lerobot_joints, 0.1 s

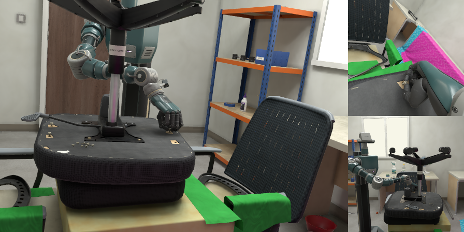R joints 58 -20 -87 68 51 -50 8, 375 408 819, 2 8 -100, 17 98 9, 0, tips 14 36 106, 21 54 108, 6 45 76, -10 41 68, -21 40 61. Torso joints 672. Camera 1526 888 1144, -91 -37 -21, -40 91 11
{"j1.pos": 58.3, "j2.pos": -19.6, "j3.pos": -86.7, "j4.pos": 67.9, "j5.pos": 51.2, "j6.pos": -49.6, "j7.pos": 8.1, "grip.pos": 0, "thumb_x.pos": 13.7, "thumb_y.pos": 36.1, "thumb_z.pos": 106.0, "index_x.pos": 21.4, "index_y.pos": 53.6, "index_z.pos": 108.4, "middle_x.pos": 6.1, "middle_y.pos": 45.0, "middle_z.pos": 76.4, "ring_x.pos": -10.1, "ring_y.pos": 41.0, "ring_z.pos": 67.7, "little_x.pos": -21.3, "little_y.pos": 39.9, "little_z.pos": 60.7, "t1.pos": 672.2}

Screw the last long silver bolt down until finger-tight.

{"j1.pos": 58.3, "j2.pos": -19.6, "j3.pos": -86.7, "j4.pos": 68.1, "j5.pos": 51.1, "j6.pos": -49.6, "j7.pos": 8.2, "grip.pos": 0, "thumb_x.pos": 18.8, "thumb_y.pos": 38.8, "thumb_z.pos": 104.5, "index_x.pos": 19.2, "index_y.pos": 50.4, "index_z.pos": 106.5, "middle_x.pos": 6.1, "middle_y.pos": 45.0, "middle_z.pos": 75.6, "ring_x.pos": -10.2, "ring_y.pos": 41.0, "ring_z.pos": 67.9, "little_x.pos": -20.7, "little_y.pos": 40.0, "little_z.pos": 59.9, "t1.pos": 672.2}
